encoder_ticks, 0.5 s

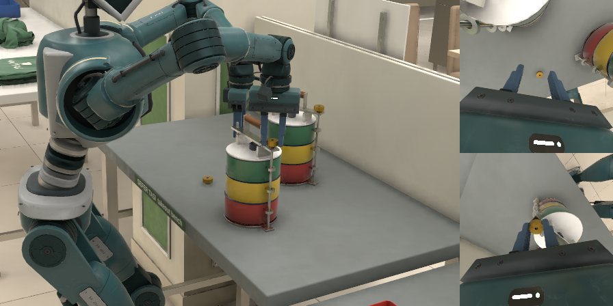R joints 133 41 -127 107 -61 77 157, 429 -197 1046, 0 1 -100, -97 25 0, 26. L joints 114 31 -113 111 -74 74 54, 402 99 971, 0 0 -100, -33 -94 0, 50. Torso joints 377. Base. Camera 101 -1680 1584, 14 92 -35, 99 -14 3
3567,2517,607,3270,1355,2923,3833,26,3343,2402,767,3316,1207,2889,2668,50,377,0,0,2048

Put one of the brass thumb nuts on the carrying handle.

3565,2514,604,3266,1358,2924,3846,41,3343,2403,767,3316,1207,2889,2668,50,377,0,0,2048
